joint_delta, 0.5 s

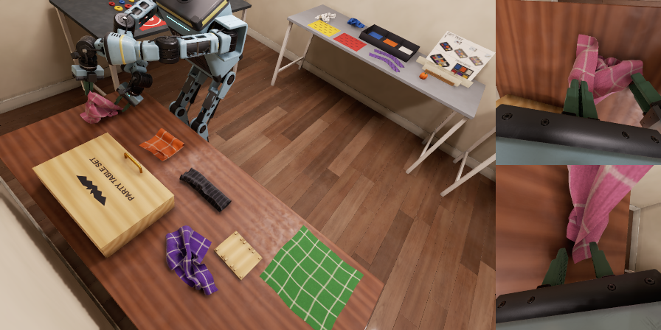R joints 112 -14 -112 60 64 -88 57, 577 43 38, 43 -40 -81, 27 -80 54, 36. L joints 120 -3 -97 39 88 -77 -54, 695 20 158, 25 -1 -97, -96 13 -25, 2. Torso joints 401. Base. Camera 1092 1105 1005, -57 -30 -76, -64 75 19

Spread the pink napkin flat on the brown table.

R496501498497496505499500 L500500500500500500500498 B500500500
